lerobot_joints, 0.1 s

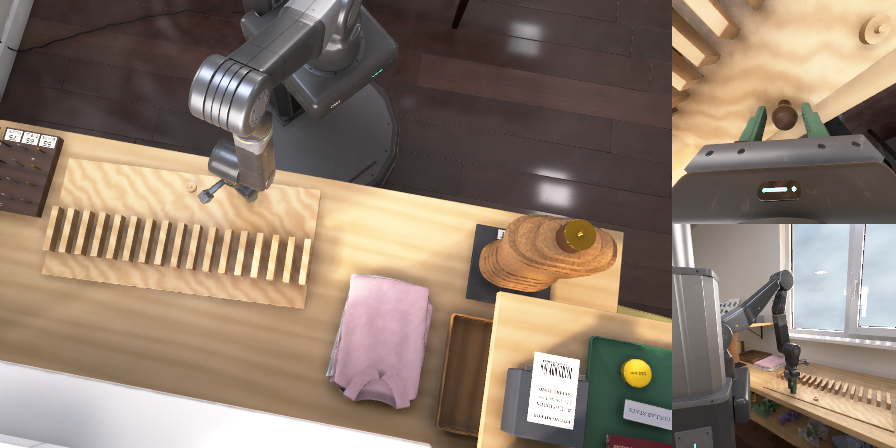R joints 63 62 108 0 10 19, 169 -358 32, 0 0 -100, -99 -14 0, 50. Torso joints 533. Base. Camera 623 -439 1478, -16 14 -98, 62 78 1
{"j1.pos": 63.0, "j2.pos": 61.9, "j3.pos": 108.2, "j4.pos": 0.2, "j5.pos": 10.0, "j6.pos": 19.0, "grip.pos": 46, "t1.pos": 532.5, "forward.pos": 0.0, "left.pos": 0.0, "turn_left.pos": 0.0}

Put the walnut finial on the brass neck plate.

{"j1.pos": 63.0, "j2.pos": 61.9, "j3.pos": 108.2, "j4.pos": 0.2, "j5.pos": 10.1, "j6.pos": 18.9, "grip.pos": 10, "t1.pos": 532.5, "forward.pos": -0.1, "left.pos": -0.1, "turn_left.pos": 0.0}
